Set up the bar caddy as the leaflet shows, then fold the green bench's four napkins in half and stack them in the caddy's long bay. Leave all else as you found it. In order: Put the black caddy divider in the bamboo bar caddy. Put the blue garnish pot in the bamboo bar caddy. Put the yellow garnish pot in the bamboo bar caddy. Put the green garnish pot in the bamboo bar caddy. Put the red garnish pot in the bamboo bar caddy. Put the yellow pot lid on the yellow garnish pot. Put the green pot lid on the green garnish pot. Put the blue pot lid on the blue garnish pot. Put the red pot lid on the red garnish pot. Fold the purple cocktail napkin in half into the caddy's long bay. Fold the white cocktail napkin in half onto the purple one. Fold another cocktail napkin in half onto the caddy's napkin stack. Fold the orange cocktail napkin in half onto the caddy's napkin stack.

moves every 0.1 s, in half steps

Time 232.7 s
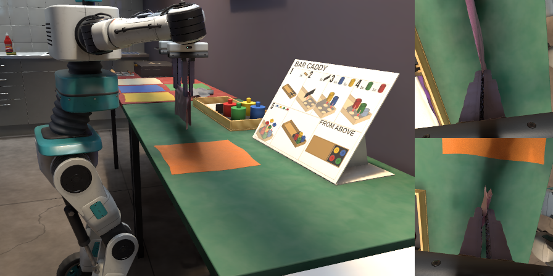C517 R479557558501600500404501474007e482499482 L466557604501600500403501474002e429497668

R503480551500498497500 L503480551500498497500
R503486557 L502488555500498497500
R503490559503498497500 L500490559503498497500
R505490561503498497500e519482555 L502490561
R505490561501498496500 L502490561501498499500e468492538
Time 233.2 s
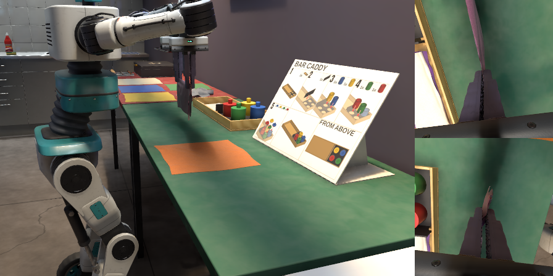C517 R480553574503600501404503472007e489495498 L467553619503600501404503473002e421496678

R503490562 L502490561500498497500
R503490562503498497500 L500490559501498496500
R503490559503498497500 L500490559503498497500
R503490559 L502490561503498497500
R505488561501498496500 L502490561
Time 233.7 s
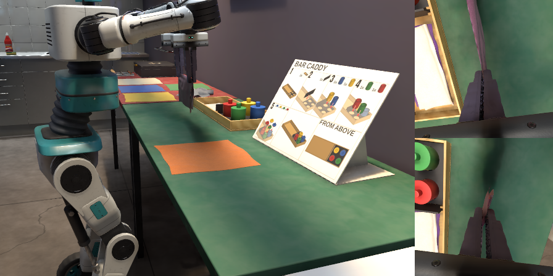C517 R481550591506600502404506471007e492491515 L467550636506600502404506471002e412495688

R505488561 L500490559500498497500
R505490561501498496500 L500490559
R505490561 L500490559503498497500
R505490558503498497500 L505490558503498497500
R510490555503498497500 L510490555501498496500
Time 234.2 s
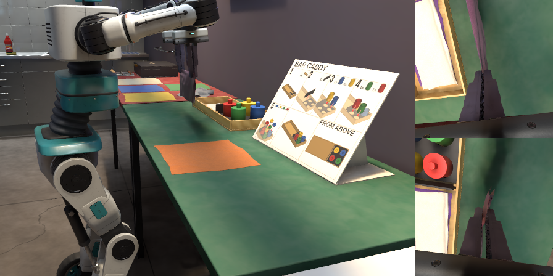C517 R482547608509600503405509469007e491489531 L468547653508600503405509470002e404496694

R517492551501498496500 L517492551e480494511
R524492547501498496500 L526494545501498496500
R533492541503498494500 L531494539503498494500
R541494535504500493500 L540494534504500493500
R547496532504500493500 L548496531503500491500
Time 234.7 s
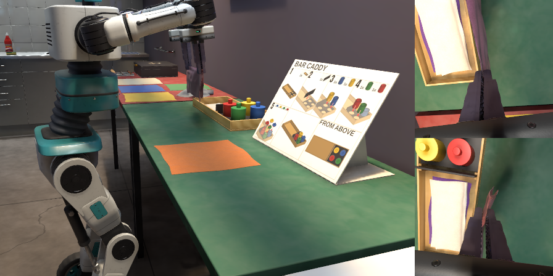C517 R491545619513599504406514468007e489488542 L476545664513599504406514469002e402495695

R554496528504500493500 L555498527503500491500
R557498525503500491500 L558498524503500491500
R560498522503500491500 L558496521503500491500
R560496522503500491500 L558496524503500491500
R558496524503500491500 L558498524503500491500
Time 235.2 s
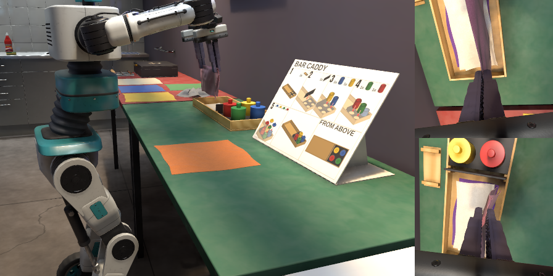C517 R507544626520598507407521469007e488488547 L492545671519598506407520469002e409496691

R558496524503500491500 L560498522503498491500e525494477
R561496524504500493500 L560496522503498491500e530490473
R558498524504500493500 L560496522503500491500
R557502522503500491500 L557500522506500491500
R557504522503500491500 L555506521506500491500
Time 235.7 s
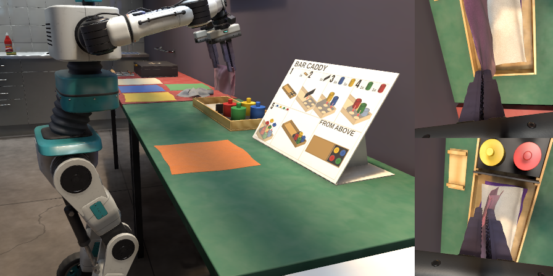C517 R523544632526596509409528469007e486490554 L508544677526596509409527470002e417495683

R551514520 L551518520503500494500
R545526517501500496500 L545528517501500496500
R537534514501500496500 L537532514501500496500
R528532511 L528530511501500496500
R521524507 L521524507
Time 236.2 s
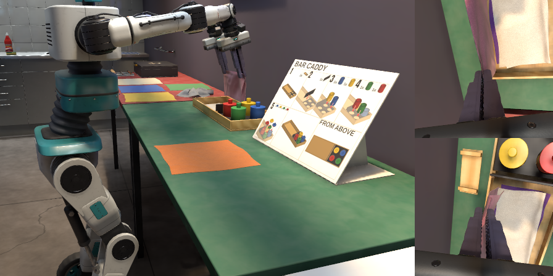C517 R533551636528595510410530470007e483494561 L518552681529595510410530470002e424499675

R516516504500500497500 L516518504
R509508503 L507510501
R501504501
hold
hold
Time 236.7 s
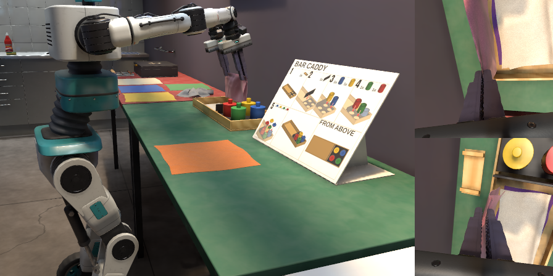C517 R535553637530595510410531470007e482496563 L520554681529595510410531470002e426500673

hold
hold
hold
hold
hold
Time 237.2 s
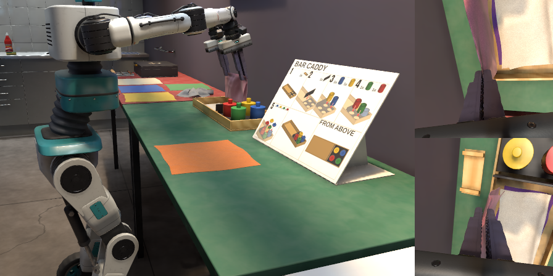C517 R535553637530595510410531470007e482496563 L520553681529595510410531470002e426500673

hold
R496504499 L496502499
R491508497 L490506496
R490512496 L487512496499500499500
R491516497 L487514496
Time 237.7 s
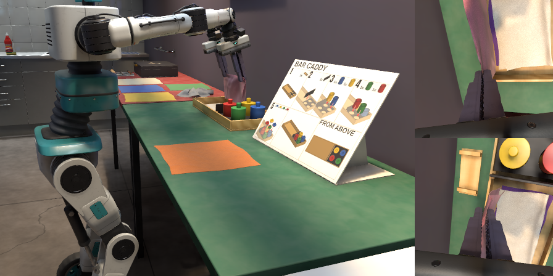C517 R533555636530595510410531470007e484496561 L518555680530595510410531470002e423501676

R496522499 L493518499
R500524500 L500522500
R507522501 L506524503
R509522503 L510522504
R506520503 L509520503
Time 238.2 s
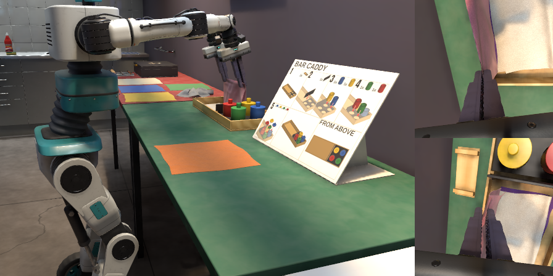C517 R534560636529595510410531470007e484499561 L518560681529595509410531470002e423504677

R501518501 L503518500501498499500
R496516499501500499500 L494518497e487500513
R487516496503498497500 L486516494501500499500e480502523
R483516494 L482514493500500497500
R482516493 L479516493
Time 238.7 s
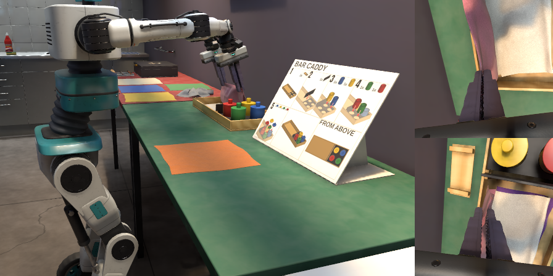C517 R531566636531594511411533469007e486501557 L515566679531594510411533469002e420506681

R480516494 L480516494
R479514493500500500500 L480514494
R480514492 L479514493
R480514492501500499500 L480514492
R479514493 L480514492
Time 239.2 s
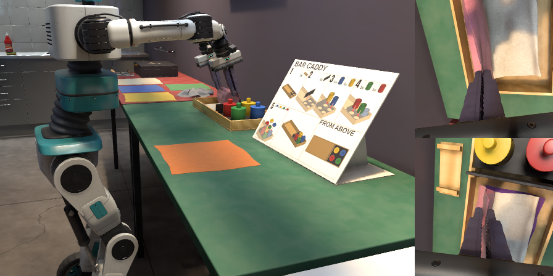C517 R526570634532594512411534470007e488502553 L510570678531594510411533469002e415508686

R479512493 L479512493501500499500
R480512494 L479514493
R482514493499500499500 L479514493
R482516493 L480516494
R479516493 L480516494499500499500
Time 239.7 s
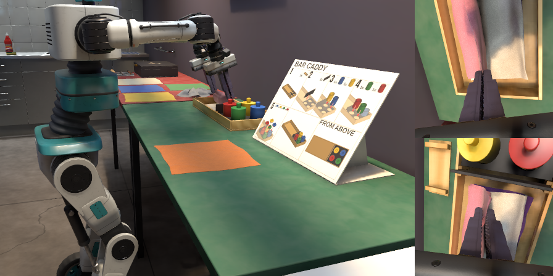C517 R520573632533594511411534469007e489503550 L504574676532594511411534470002e411510690

R479516493 L480514494
R482514493501500499500 L482514493e486496511
R483514494e503498491 L482516493501500499500e486498511
R482516493 L482514493
R480514494 L480516494
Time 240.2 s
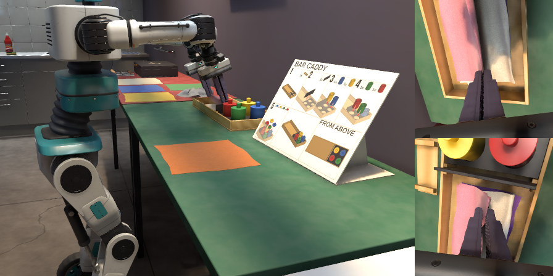C517 R515578630533594512412535470007e490503548 L499578674534593511412536470002e406511694

R480516494499500499500 L482516493
R482516493500500497500 L482516493500500497500
R482516493 L480516494
R483514494501500499500 L483514494
R487512496 L487510496501500499500
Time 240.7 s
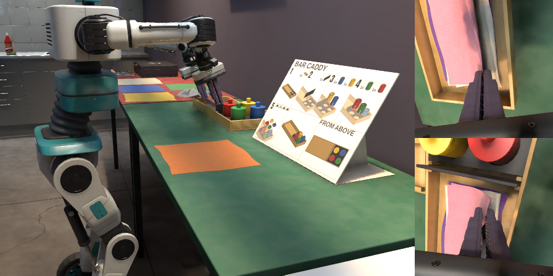C517 R510582628535593513412537470007e491505546 L494582672535593511412537470002e402513696

R491508497 L490508496
R493504499 L493506499
R496502499 L497504500
hold
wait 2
R500500500500500500513 L500500500500498500514
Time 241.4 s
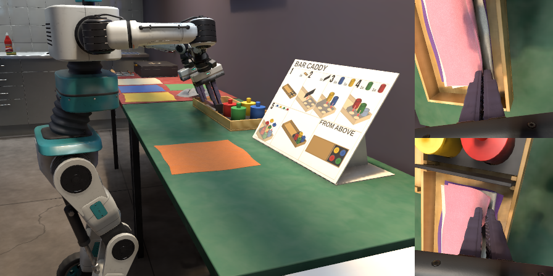C517 R509583628535593513412537470007e491505546 L493583672536593512412537470002e401513697

hold
hold
hold
hold
hold
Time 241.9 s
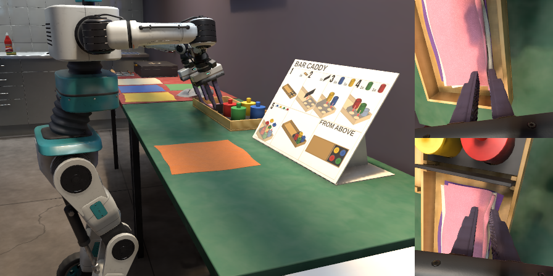C517 R509583628535593513412537470020e491505546 L493583672535593512413537469016e401513697

hold
hold
R493486499500500497500 L491486497
R484472496 L483470494500502500503
R477458492500500500500 L476456493
R473452490497500503503 L473450490500500503507
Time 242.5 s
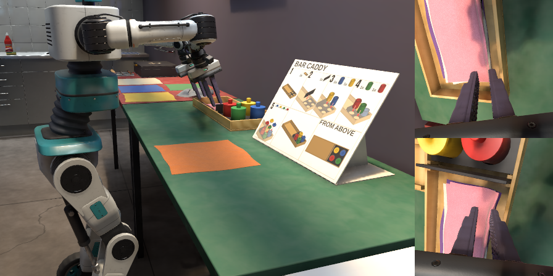C517 R506577627536592513413538470020e491502545 L490577671536593512412538470019e399511698

R470448487497500506500 L469450486500498506500
R470450482497498509509 L466450480499498507506
R476456473496492510500 L463456469496494513500
R480464466493486513507 L464462459493488516507e514472491
R484468462492484517500 L463468452493484516500e523474486
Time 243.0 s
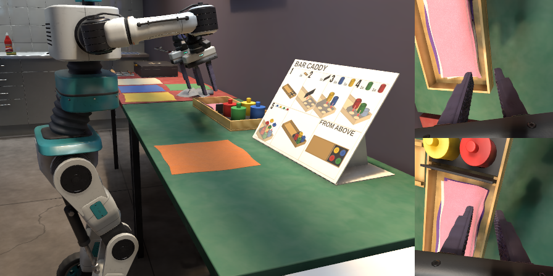C517 R499565621528595511412530463036e492495539 L480564664527596510411529464036e399504698

R487470462492484517505 L462472451493484516505e524480484
R488476463492484514500 L464476451493484516500e525484483
R490480465493482513504 L466480449493482513504e521482484
R493488465493482510500 L467486448494482511500
R496492467493480510504 L467492451493480510504
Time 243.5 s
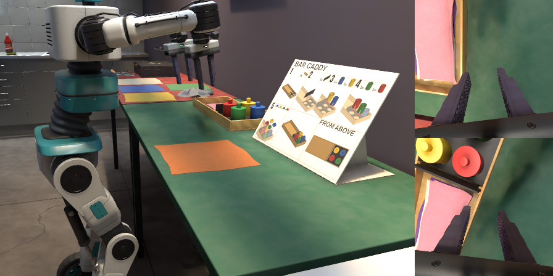C517 R496558611514599508416516448045e493494531 L470558650514599508416516448045e405499694

R497494469493480510500 L470494451493478510500
R498498470493480507503 L470498451493478510503
R498498470493480507500 L470498451493480510500
R498498470492480509503 L470498451493480507503
R500498475493482507500 L474498455493482507500
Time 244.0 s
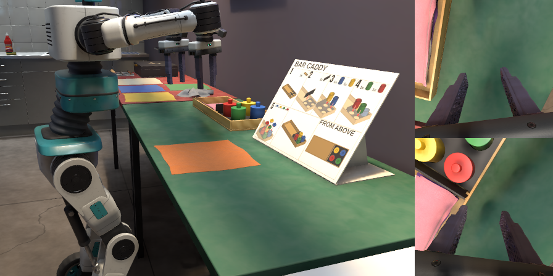C517 R495557602505600503428505431055e493495525 L462557636505600504427506432055e410499691

R498498479494484506500 L479498462494486506500
R498498484496488504500 L483498472496488504500
R500500489497492503500 L487498482497492506500
L494500492497496503500
L500500497
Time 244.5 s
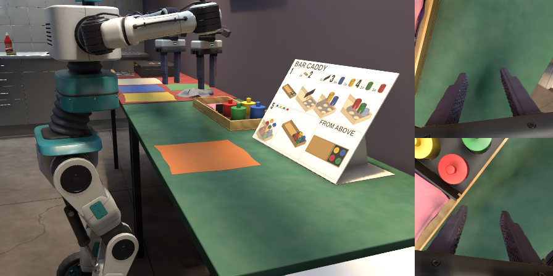C517 R495557598501600500435501424055e493495524 L458557630500600500434500425055e412499689

L500500500500500500500
hold
hold
B500500494
B500500483
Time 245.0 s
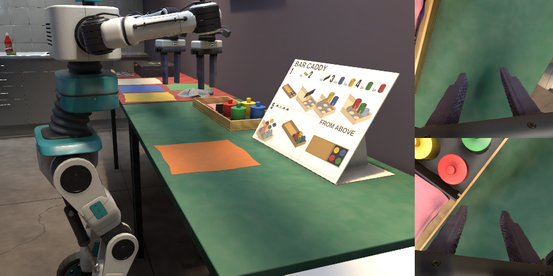C517 R495557598501600500434501425055e493495523 L458557629500600500434500425055e413499688

B500500471
R501500496 B500500460
L501500499 B500500450
B500500442
L500500497 B500500435
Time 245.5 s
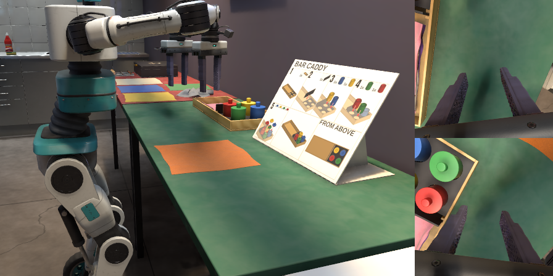C517 R498557578501600500423501436055e483495505 L467557615500600500423500437055e431499681

B500500429
R499500499 B500500425
B500500424
B500500424
B500500426
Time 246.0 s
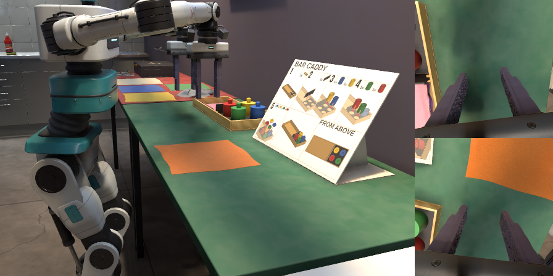C517 R495557544501600500408501461055e460495477 L476557588500600500408500461055e460499661

B500500430
B500500436
B500500443
B500500451
B500500461
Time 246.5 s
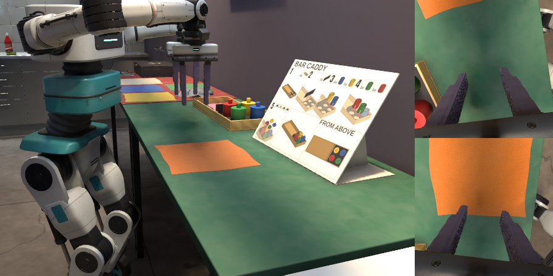C517 R485557517501600500401501483055e436495460 L477557564500600500401500484055e479499639

R501500501 B500500473
L501500501 B500500485
R501500504 L501500504
hold
R500500500
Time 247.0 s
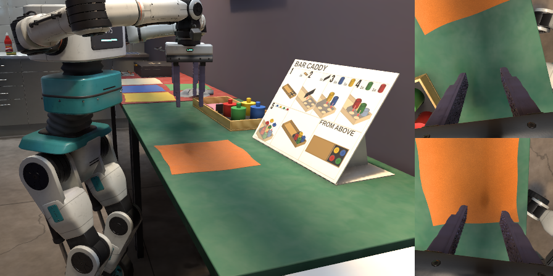C517 R482557512501600499401501489055e430495458 L476557560500600500401500489055e483499634

hold
hold
hold
R508508489500498500500 L504508487500498500500
R517516474500494500500 L508516472500494500500
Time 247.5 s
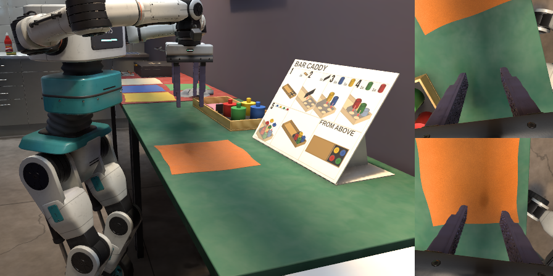C517 R483557511501600499401501488055e430495458 L476557559500600500401500489055e483499633

R524524462500492500500 L511524458500492500500
R529526456500490500500 L512528450500490500500
R531530452500490500500 L514530446500488500500
R532532450500490500500 L514532443500488500500
R534532449500488500500 L514532443500488500500
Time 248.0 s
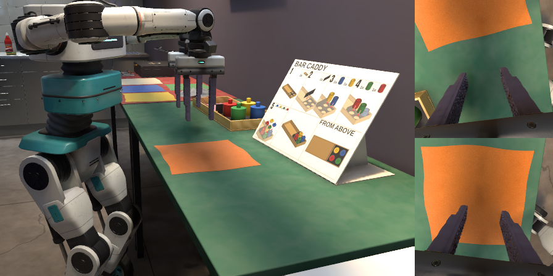C517 R491565499500600500402500479055e429500456 L480565545500600501402500479055e483503620

R534532449500488500500 L515532442499488499500
R532532450500488500500 L514532443499488499500
R531534452501490499500 L514536446499490499500
R527540459500492497500 L514542455499492499500
R520548466499494499500 L510548465499494499500e491516466
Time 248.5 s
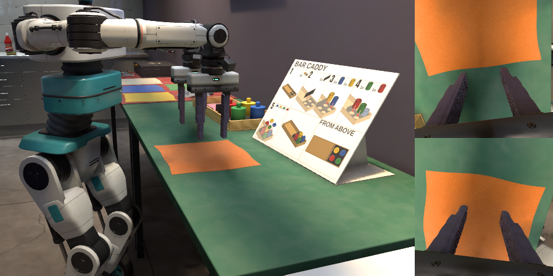C517 R499573486500600501405500470055e430505456 L484574531500600500405500470055e481508605

R513548479 L506548477
R507546487 L504542487
R504536493 L503534491
R501526496 L503526494
R500512497 L501514499
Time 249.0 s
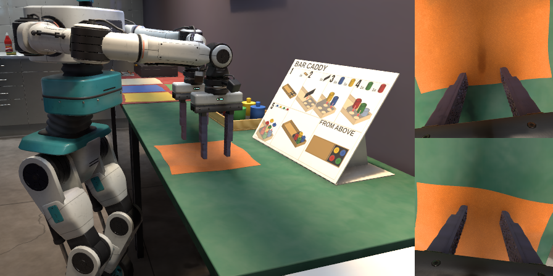C517 R501586482500600500405500468055e431511457 L485586526500600500405500468055e479513601

hold
R500500500
hold
hold
R500504500 L501504499
R500508500 L501508499
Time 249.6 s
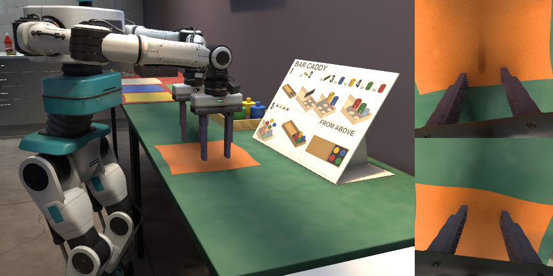C517 R501587482500600500405500468055e430511457 L485587526500600500405500468055e479514601

R501514499 L501512499
R501518499 L503516500
R500518500500502500500 L503518500500502500500
R500518500 L503516500
R500514500 L501512499
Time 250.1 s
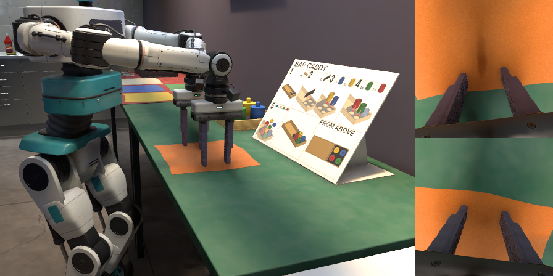C517 R501591482500600500405500469055e431513457 L486590526500600500405500469055e479516601

R500508500e501496501 L501508499
hold
hold
hold
hold
R500506500500500500493 L501504499499500501493
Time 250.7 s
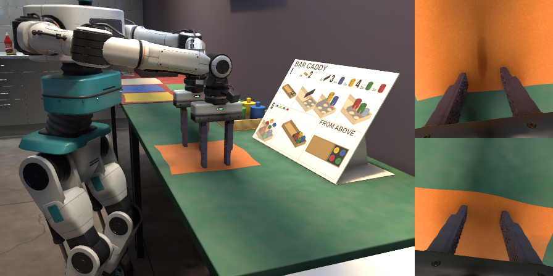C517 R501592481500600500405500469055e431513458 L486591526501600500405501469055e479516601

hold
hold
R501506499501500499490 L500504500501502501504
L499504499501502501510
R503506500500500500509
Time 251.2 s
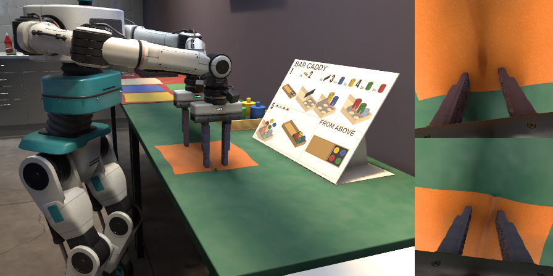C517 R501592481500600500405500469041e431513457 L486591526501600501405501469048e479516600

L499504499499500501500
hold
L501504501500500500490
hold
hold
